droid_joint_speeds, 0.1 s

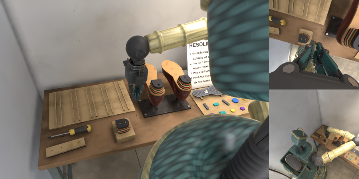R joints 112 41 74 127 -77 -79 -90, 559 -71 228, 0 0 -100, -14 -99 -1, 8. Torso joints 639. Base. Camera 2 204 822, 66 -32 -67, -41 -91 3

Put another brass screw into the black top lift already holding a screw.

[0.12, 0.46, -0.07, 0.09, 0.02, -0.13, -0.36, 0.95, 0.003, 0.000, 0.000, 0.00]
